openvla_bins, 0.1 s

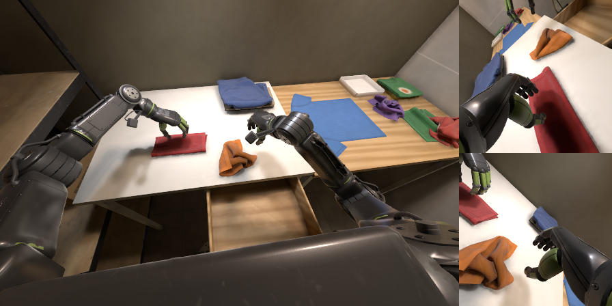R 96 -70 582, -7 39 92, -31 -88 35, 53, tips 15 13 125, 21 81 125, 4 81 125, -12 82 122, -27 84 110. L -234 -77 673, 0 58 82, -99 14 -9, 49, tips 15 -15 124, 21 -79 125, 4 -79 125, -12 -79 122, -28 -81 109. Base. Head -8 55. Camera 1374, 0 -57 -82

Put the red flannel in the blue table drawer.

129 128 128 128 128 128 142 128 128 128 128 128 128 128 128 128 128 128 128 128 128 128 129 128 129 128 129 129 129 128 128 128 128 128 128 128 128 128 128 128 128 128 128 128 128 128 128 128 128
